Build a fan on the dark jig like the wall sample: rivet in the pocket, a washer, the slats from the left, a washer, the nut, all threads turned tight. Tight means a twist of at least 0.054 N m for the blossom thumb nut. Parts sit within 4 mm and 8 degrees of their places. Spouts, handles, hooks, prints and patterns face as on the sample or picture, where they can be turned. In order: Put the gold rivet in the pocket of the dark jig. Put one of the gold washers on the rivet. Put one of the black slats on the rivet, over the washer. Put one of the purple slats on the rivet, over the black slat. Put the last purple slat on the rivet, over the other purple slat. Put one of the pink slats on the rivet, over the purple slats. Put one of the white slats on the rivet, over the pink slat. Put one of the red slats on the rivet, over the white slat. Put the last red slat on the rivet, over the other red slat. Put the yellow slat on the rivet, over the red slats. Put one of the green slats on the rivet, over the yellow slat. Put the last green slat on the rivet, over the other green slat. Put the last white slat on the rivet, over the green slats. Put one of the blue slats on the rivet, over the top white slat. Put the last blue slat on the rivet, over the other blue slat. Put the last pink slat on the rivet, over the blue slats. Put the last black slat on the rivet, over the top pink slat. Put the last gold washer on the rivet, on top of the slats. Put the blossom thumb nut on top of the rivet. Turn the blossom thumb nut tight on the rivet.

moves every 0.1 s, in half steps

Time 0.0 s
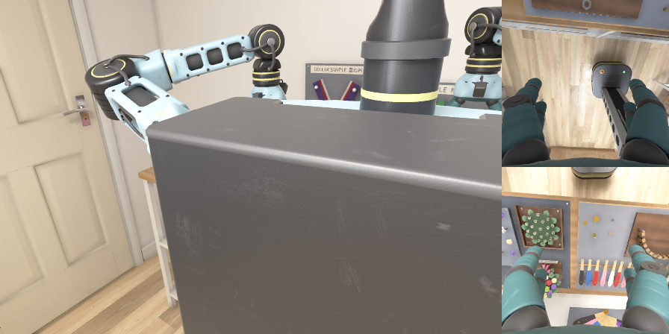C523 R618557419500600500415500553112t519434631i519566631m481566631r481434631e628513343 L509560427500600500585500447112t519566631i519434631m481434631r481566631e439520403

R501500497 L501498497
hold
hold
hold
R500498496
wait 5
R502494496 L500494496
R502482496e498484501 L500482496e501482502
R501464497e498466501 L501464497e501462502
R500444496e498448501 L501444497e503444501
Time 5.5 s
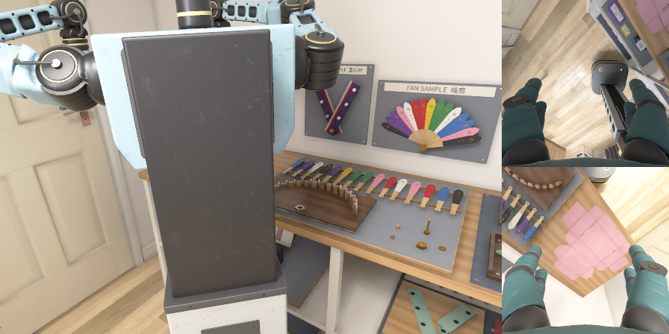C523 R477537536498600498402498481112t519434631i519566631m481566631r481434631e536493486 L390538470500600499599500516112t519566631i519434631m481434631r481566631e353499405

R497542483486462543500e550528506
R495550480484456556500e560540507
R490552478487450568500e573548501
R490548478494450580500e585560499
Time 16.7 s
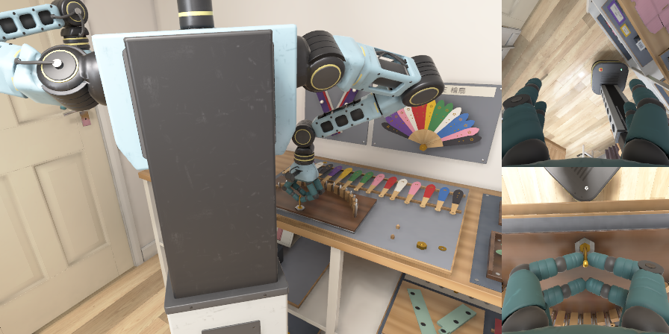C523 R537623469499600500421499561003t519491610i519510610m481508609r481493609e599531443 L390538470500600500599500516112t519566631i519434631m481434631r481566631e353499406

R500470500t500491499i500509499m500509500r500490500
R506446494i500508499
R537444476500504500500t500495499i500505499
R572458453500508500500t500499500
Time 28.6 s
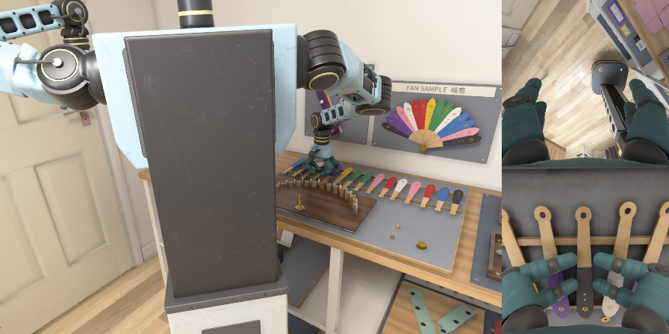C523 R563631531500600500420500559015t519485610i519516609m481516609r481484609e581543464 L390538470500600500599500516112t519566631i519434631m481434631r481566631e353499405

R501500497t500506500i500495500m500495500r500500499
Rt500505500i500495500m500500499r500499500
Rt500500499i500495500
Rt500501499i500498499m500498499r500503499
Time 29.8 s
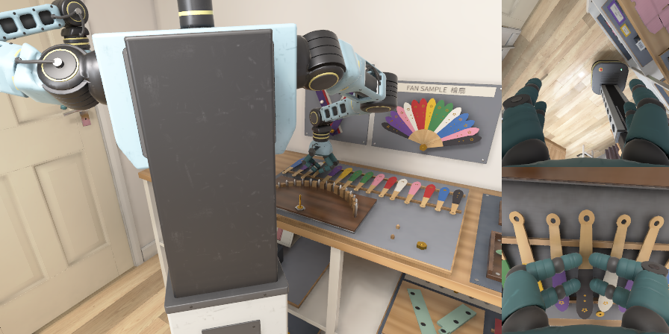C523 R562627529500600500416500555006t519489609i519512609m481513609r481486609e584541462 L390538470500600499599500516112t519566631i519434631m481434631r481566631e353499405

R447444427500440500500e543460467
R438450411498432501500
R433460402498428501500
R427470397498426501500
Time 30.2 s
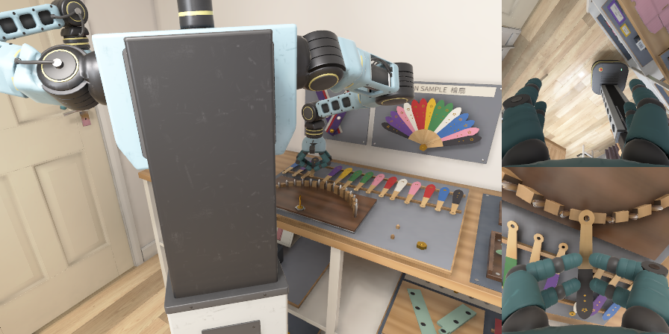C523 R552618515500600501402500519006t519489609i519512609m481513609r481486609e591535456 L390538470500600499599500516112t519566631i519434631m481434631r481566631e353499405

R424478394498426501500
R423484392497426499500
R424488391497426499500
R424488391497426499500
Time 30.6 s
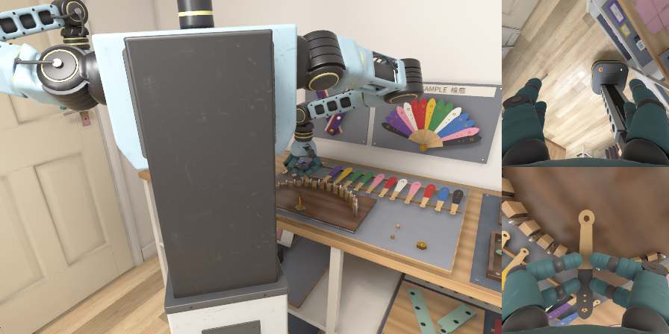C523 R541616501501600501401501484006t519489609i519512609m481513609r481486609e594533453 L390538470500600499599500516112t519566631i519434631m481434631r481566631e353499406

R425490393498428501500
R431494403498440501500
R441500416498454501500
R452504431498470501500
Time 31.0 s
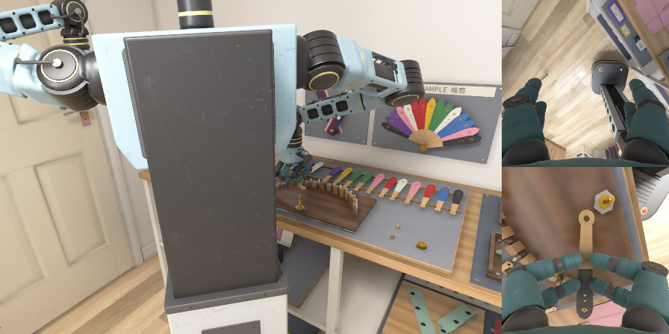C523 R530615484501600501414501450006t519489609i519512609m481513609r481486609e594534452 L390538470500600500599500516112t519566631i519434631m481434631r481566631e353499406

R460508444498482501500
R475506461
hold
hold
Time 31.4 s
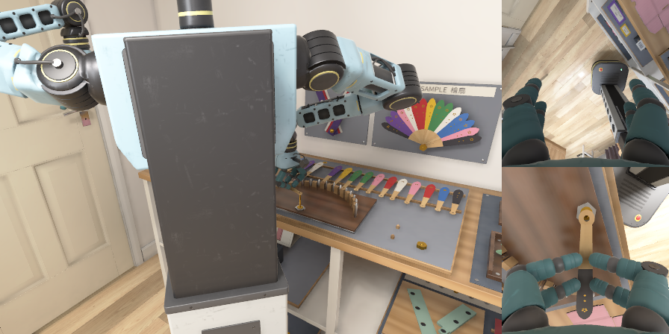C523 R526616478500600500416500445006t519489609i519512609m481513609r481486609e593536453 L390538470500600500599500516112t519566631i519434631m481434631r481566631e353499406

hold
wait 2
R502504499501496502500
R502508496501494502500
R502512496
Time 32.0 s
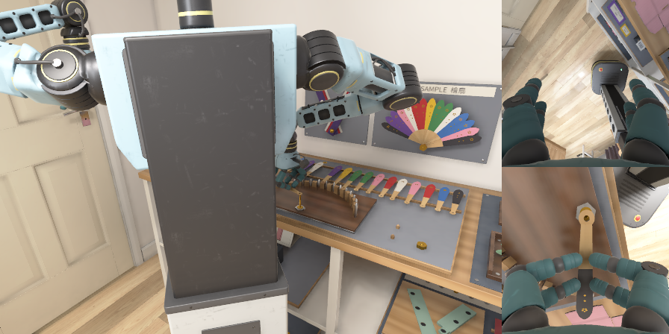C523 R526617478500600500417500444006t519489609i519512609m481513609r481486609e593536452 L390538470500600500599500516112t519566631i519434631m481434631r481566631e353499406

R502516496
R501526497
R501538497
R501548497
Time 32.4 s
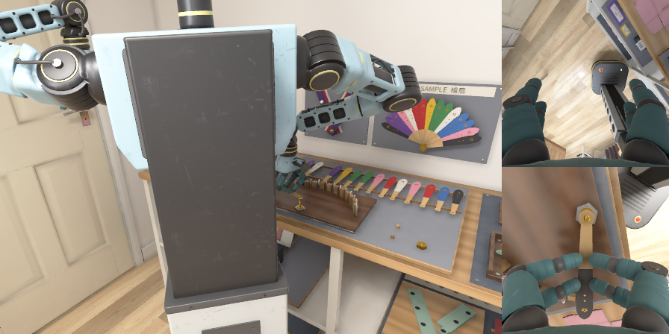C523 R526620478500600500418500443006t519489609i519512609m481513609r481486609e593537452 L390538470500600500599500516112t519566631i519434631m481434631r481566631e353499406

R501550497t500502499i500497498m500496497r500503499
R500540500t500501499i500499499m500499499r500501499
Rt500499500i500501500m500501500r500499500
R499512498t500497500i500504500m500504500r500497500
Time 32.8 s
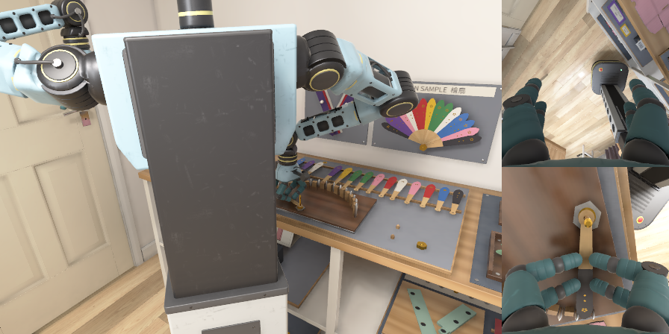C523 R526627478500600500418500443007t519489609i519512609m481513609r481486609e591540453 L390538470500600500599500516112t519566631i519434631m481434631r481566631e353499406

Rt500494500i500506500m500506500r500494500
Rt500493500i500506500m500505500r500496500
R502500499
hold
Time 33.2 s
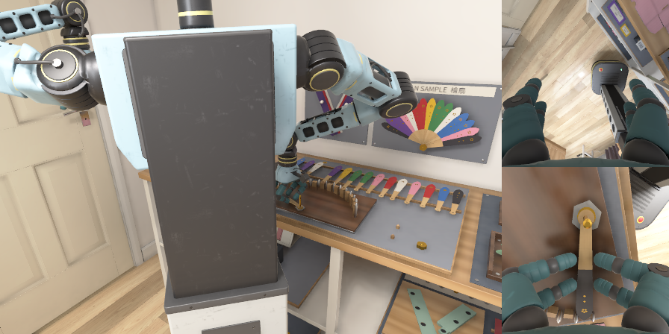C523 R525628478500600500418500443019t519482609i519518609m481518609r481481609e591541453 L390538470500600500599500516112t519566631i519434631m481434631r481566631e353499406

hold
R503488501
R504476507500506500500
R511466531500522500500e506480506
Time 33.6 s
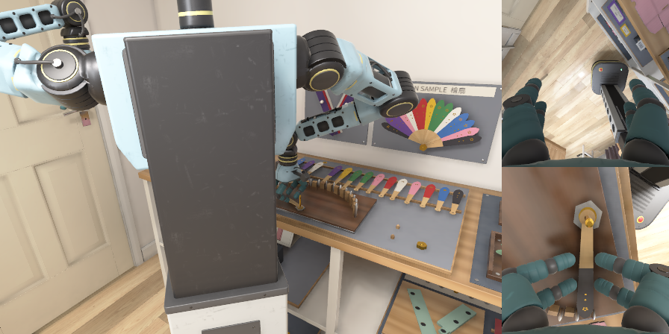C523 R526626478500600500418500443021t519481609i519518609m481519609r481481609e591540453 L390538470500600500599500516112t519566631i519434631m481434631r481566631e353499406

R520460558500540500500e503478510
R529462589500558500500e500478516
R538466612500572500500
R542474626500578500500
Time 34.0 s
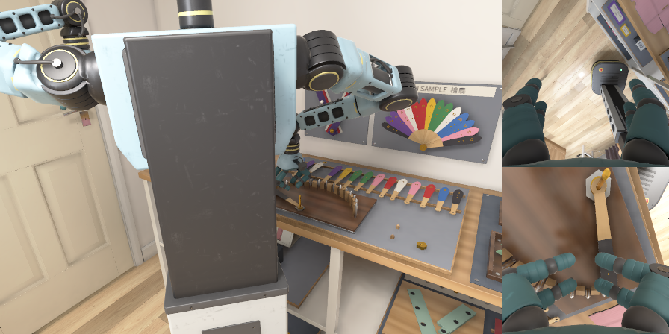C523 R530621490500600500406500467021t519481609i519518609m481519609r481481609e591537455 L390538470500600500599500516112t519566631i519434631m481434631r481566631e353499406

R543484632500582500500
R543490632500582500500
R546496633502582499500
R546498633502580499500
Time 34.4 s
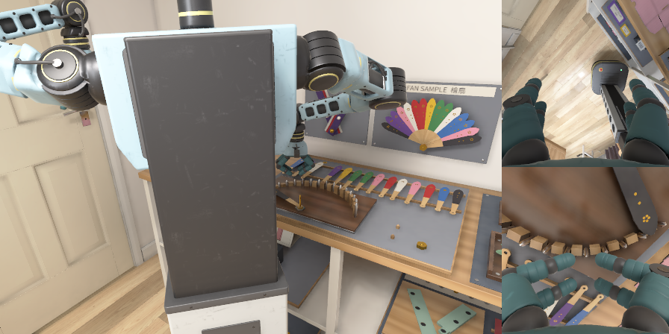C523 R536619511500600499401500511021t519481609i519518609m481519609r481481609e587538460 L390538470500600500599500516112t519566631i519434631m481434631r481566631e353499405

R546500633503580501500
R545512631503574501500
R544526625502564499500
R535540602502544499500
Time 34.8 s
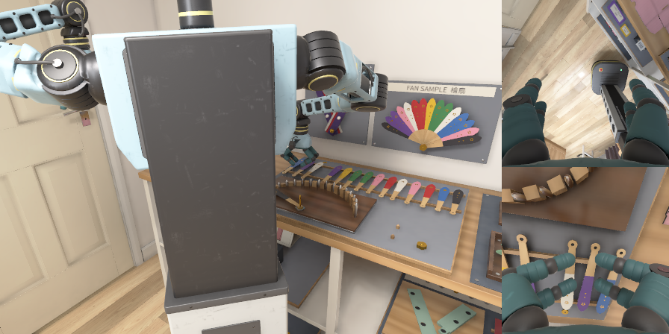C523 R543620532499600499413499549021t519481609i519518609m481519609r481481609e578542468 L390538470500600500599500516112t519566631i519434631m481434631r481566631e353499405

R527544577503526498500
R515534545503512498500
hold
hold
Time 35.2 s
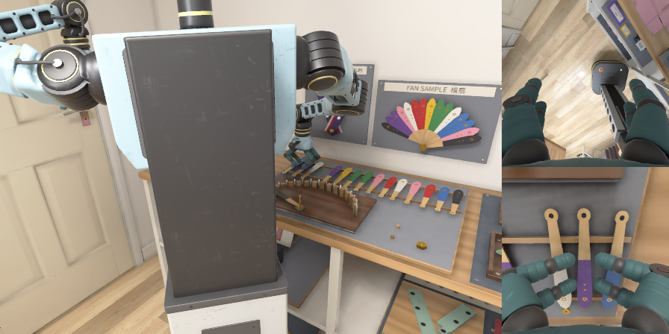C523 R546626542499600499419500559021t519481609i519518609m481519609r481481609e569545473 L390538470500600500599500516112t519566631i519434631m481434631r481566631e353499405

hold
hold
hold
R502512496
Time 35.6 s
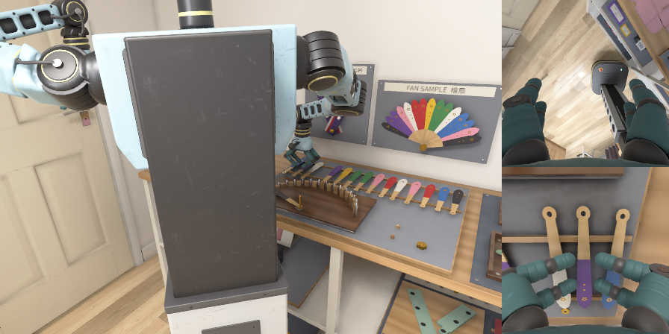C523 R546626542500600500419499559021t519481609i519518609m481519609r481481609e568545473 L390538470500600500599500516112t519566631i519434631m481434631r481566631e353499405

R501522495499502498500
R501530495
R500528496t500505500i500495500m500495500r500505500
hold
